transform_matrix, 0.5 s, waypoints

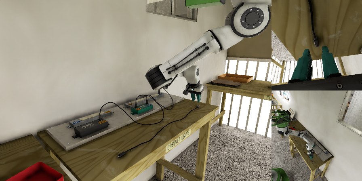R 581 -357 69, -3 -50 -86, 100 -7 0, 24. Base. Camera 245 740 416, 59 -77 -26, -79 -61 0
matrix: 0.059 0.998 -0.032 0.581 0.862 -0.067 -0.502 -0.357 -0.503 0.002 -0.864 0.069; gripper: 0.024
base: 0.000 0.000 0.000

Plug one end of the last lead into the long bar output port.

matrix: 0.060 0.998 -0.032 0.578 0.863 -0.068 -0.500 -0.386 -0.501 0.003 -0.865 0.018
